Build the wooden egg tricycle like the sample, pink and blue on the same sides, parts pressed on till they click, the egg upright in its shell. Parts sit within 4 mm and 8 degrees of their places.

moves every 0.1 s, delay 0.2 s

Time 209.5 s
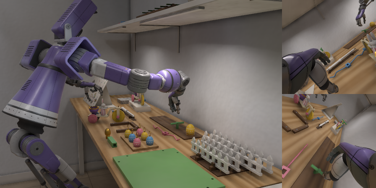C510 R550584626520598507466500594036t515521624i524572625m507572625r490540566e497532553 L419580719541591508411542481075t515499624i524408625m507408625r490460566e309517708

R504531503
R505536504
R505532503
R504524502
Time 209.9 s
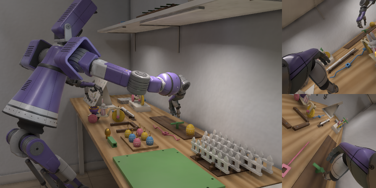C510 R551592626520598507466500594036t515521624i524572625m507572625r490540566e497536556 L419580719541591508411542481075t515499624i524408625m507408625r490460566e309517708

R502512501
R500505500
hold
hold
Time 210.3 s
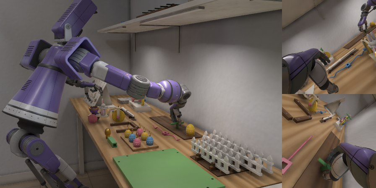C510 R552602627520598507466500594036t515521624i524572625m507572625r490540566e496541561 L419580719541591508411542481075t515499624i524408625m507408625r490460566e309517708

Rt500503500i500498500m500497500
Rt500505500i500496500m500495500
Rt500505500i500496500
Rt500504500i500496500m500495500
Rt500504500i500496500m500495500
